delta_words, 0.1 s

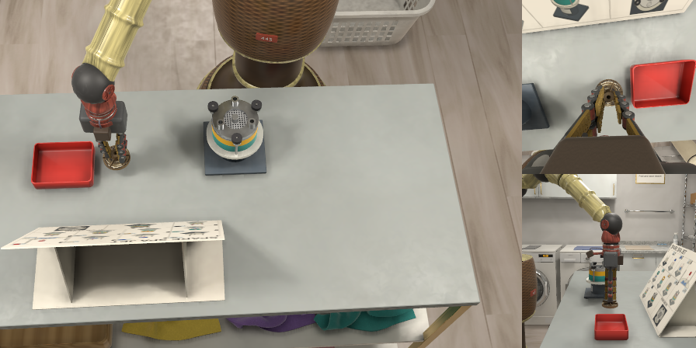R -267 1438 787, 1 100 0, -100 1 0, 20. Base. Camera 1522, 5 89 46, 100 -5 0

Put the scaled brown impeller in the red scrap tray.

R left 52 up 1 near 4 ccw 1 tipleft 1 close 9
